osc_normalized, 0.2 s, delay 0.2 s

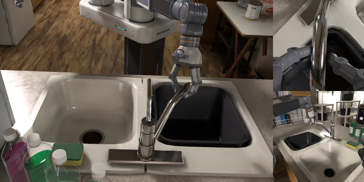R 564 49 499, -12 99 -8, 99 12 1, 126, tips 0 -75 146, 12 74 147, -12 74 147. L 445 746 345, 27 21 -94, 3 -98 -21, 21, tips 0 21 146, 12 -19 146, -12 -16 147. Camera 1065 1118 837, -60 -56 -58, -71 71 4

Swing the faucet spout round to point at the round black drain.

[0.000, 0.000, 0.000, 0.000, 0.000, 0.000, -1.00, 0.000, 0.000, 0.000, 0.000, 0.000, 0.000, 0.000, 0.000, 0.000, 0.002, -0.024, 0.002, -0.014, -0.001, 0.028, 0.94, 0.000, -0.031, -0.012, 0.000, 0.032, -0.005, 0.000, -0.003, -0.010]
